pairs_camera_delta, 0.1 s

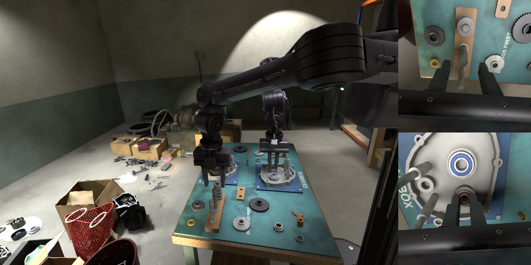R 320 144 854, 10 93 35, -96 0 27, 14. L 51 163 642, 10 93 35, 96 0 -27, 44. Base. Camera 508, -10 -93 -35

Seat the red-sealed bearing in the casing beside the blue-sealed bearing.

R: position x=+0 y=+3 z=+1 rotation rx=+0.0 ry=+0.1 rz=-0.1 | L: position x=-2 y=+2 z=+1 rotation rx=-0.1 ry=+0.1 rz=-0.1 | base forward=+0 left=+0 turn_left=+0.0
